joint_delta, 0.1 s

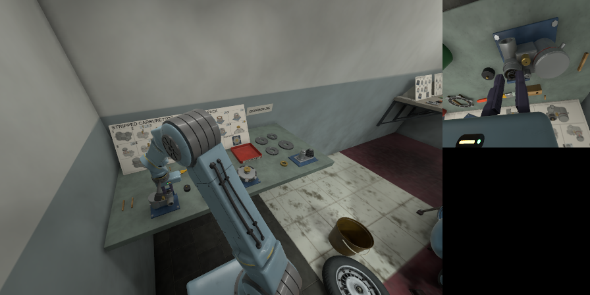R joints -26 32 0 104 -14 50 14, 512 224 903, 2 0 -100, -1 100 0, 20. Torso joints 465. Camera 20 151 1468, 74 -31 -60, -38 -92 0

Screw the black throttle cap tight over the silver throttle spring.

hold
